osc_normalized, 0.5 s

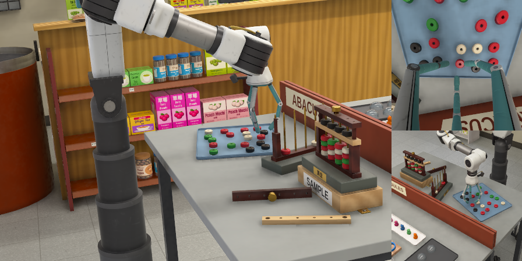R 496 125 896, 0 -1 -100, 67 75 -1, 43, tips 0 -28 199, 24 14 200, -24 14 199. Base. Camera -75 -1769 1468, 18 95 -28, 98 -20 -8

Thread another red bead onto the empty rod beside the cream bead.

[-0.002, 0.024, -0.037, -0.003, 0.007, -0.001, 0.51, 0.000, 0.000, 0.000, 0.000, 0.000, 0.000, 0.000, 0.000, 0.000, 0.000, 0.000, 0.000]
